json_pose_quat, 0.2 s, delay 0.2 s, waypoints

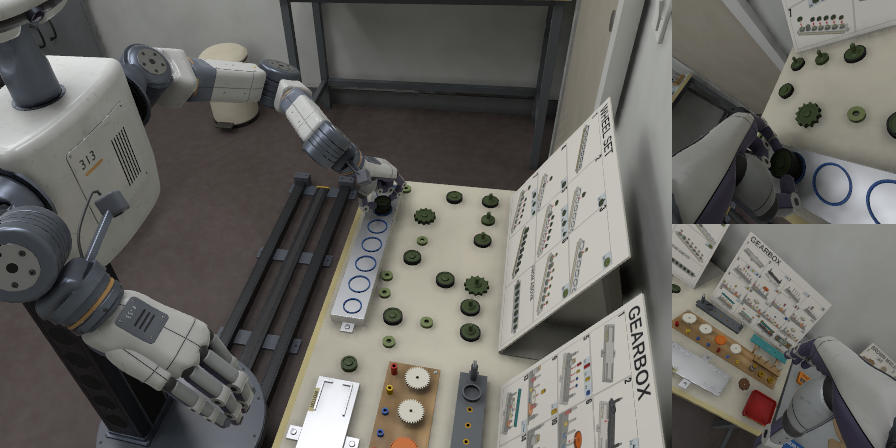R 457 -363 336, 0 0 -100, 100 0 0, 96, tips 15 -12 123, 21 106 124, 4 106 125, -13 107 122, -28 104 102. L 510 298 35, 1 0 -100, -71 -71 -1, 18, tips 16 -24 105, 17 -70 107, 6 -45 63, -10 -43 56, -22 -42 51. Base. Camera 747 -654 872, -26 70 -67, 96 26 -9
{"right": {"position": [0.457, -0.363, 0.336], "rotation": [0.000, 0.707, 0.707, 0.001], "gripper": 0.096, "thumb": [0.015, -0.012, 0.123], "index": [0.021, 0.106, 0.124], "middle": [0.004, 0.106, 0.125], "ring": [-0.013, 0.107, 0.122], "little": [-0.028, 0.104, 0.102]}, "left": {"position": [0.510, 0.298, 0.035], "rotation": [0.003, -0.924, 0.383, -0.006], "gripper": 0.018, "thumb": [0.016, -0.024, 0.105], "index": [0.017, -0.070, 0.107], "middle": [0.006, -0.045, 0.063], "ring": [-0.010, -0.043, 0.056], "little": [-0.022, -0.042, 0.051]}, "base": [0.000, 0.000, 0.000]}

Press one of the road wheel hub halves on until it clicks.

{"right": {"position": [0.460, -0.362, 0.336], "rotation": [0.000, 0.707, 0.707, 0.000]}, "left": {"position": [0.509, 0.297, 0.024], "rotation": [0.001, -0.923, 0.385, 0.001], "gripper": 0.002, "thumb": [0.018, -0.044, 0.098], "index": [0.021, -0.048, 0.097], "middle": [0.006, -0.045, 0.062], "ring": [-0.010, -0.043, 0.055], "little": [-0.022, -0.041, 0.051]}, "base": [0.000, 0.001, 0.000]}
